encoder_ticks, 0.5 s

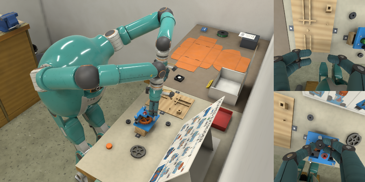R joints 138 34 -101 81 121 -77 134, 499 38 972, -1 0 -100, 42 -91 0, 16, tips 0 -17 145, 12 17 146, -12 16 146. L joints 128 83 -89 122 -70 85 -19, 415 217 988, 1 0 -100, 11 -99 0, 36, tips 0 27 129, 12 -25 131, -12 -26 130. Torso joints 411. Base. Camera 937 -683 1783, -46 62 -64, 80 61 1
3617,2431,902,2968,3424,1177,3569,16,0,-17,145,12,17,146,-12,16,146,3505,2994,1033,3441,1257,3014,1831,36,0,27,129,12,-25,131,-12,-26,130,411,0,0,2048

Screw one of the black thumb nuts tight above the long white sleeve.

3630,2428,875,2966,3446,1196,3822,1,0,-5,140,12,6,142,-12,7,143,3502,2993,1032,3441,1255,3012,1830,36,0,27,129,12,-25,130,-12,-26,130,411,0,0,2048
